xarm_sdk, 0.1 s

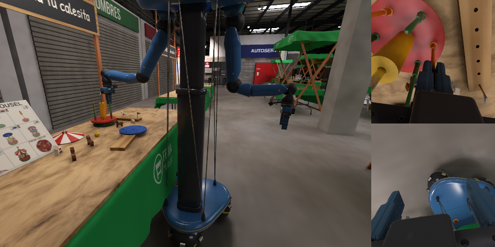R 42 -562 856, 0 0 -100, -98 18 0, 94. L 116 718 935, 0 0 -100, 91 -40 0, 6. Base. Camera -1096 -176 1168, 94 20 -28, 21 -98 1
right.set_servo_cartesian([41.9, -562.3, 856.3, 179.9, -0.2, -100.3])
right.set_gripper_position(850)
left.set_servo_cartesian([115.7, 718.2, 935.4, 179.9, -0.1, 66.1])
left.set_gripper_position(56)
base.move(0.0, 0.0, 0.0)

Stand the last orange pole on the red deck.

right.set_servo_cartesian([42.0, -562.3, 856.1, 179.9, -0.2, -100.3])
left.set_servo_cartesian([115.8, 718.0, 928.5, 179.9, -0.2, 66.1])
left.set_gripper_position(2)
base.move(0.2, 0.0, 0.0)
